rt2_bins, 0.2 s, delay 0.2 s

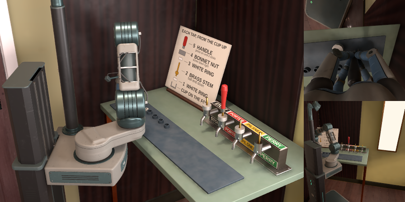R 144 448 65, 0 0 -100, 28 96 0, 11, tips 0 -14 156, 15 0 157, 0 16 156, -15 0 156. Base. Camera 382 -1356 1011, -6 88 -46, 100 6 -2

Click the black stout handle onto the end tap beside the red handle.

0 140 123 160 128 128 128 255 128 128 128 128 128 128 128 128 128 128 128 128 128 128 128
